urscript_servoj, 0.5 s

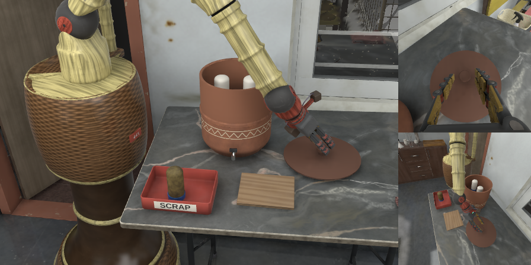R joints -5 40 40 65 72 34 61, 758 212 72, 29 57 -77, 89 -46 -1, 56. Torso joints 266. Camera 1055 -973 890, -44 71 -55, 86 50 -4
servoj([-0.0837, 0.6925, 0.7014, 1.1270, 1.2629, 0.6021, 1.0594])
rq_move(146)
set_torso([0.266])

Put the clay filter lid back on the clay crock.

servoj([-0.1019, 0.7453, 0.7008, 1.0820, 1.2930, 0.5860, 1.0506])
rq_move(224)
